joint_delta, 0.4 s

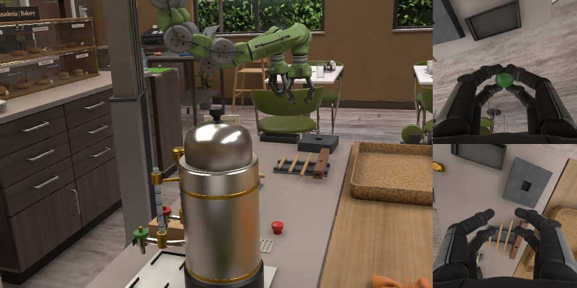R joints -8 15 45 44 135 129 148, 591 -115 961, 1 2 -100, 100 -10 1, 33, tips 18 -25 146, 18 25 146, -18 25 146, -18 -25 146. L joints -13 15 14 86 114 144 93, 547 136 949, 11 13 -99, -78 63 0, 5, tips 19 9 145, 18 -12 145, -18 -10 145, -18 8 145. Torso joints 805. Base. Camera 290 -1867 1331, -2 96 -29, 100 1 -5

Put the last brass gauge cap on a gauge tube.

R504502497499505497498501t500500500i500501499m500500500r500500500 L496505498495498498504495t498487493i502522489m502519491r502480490 B483536551
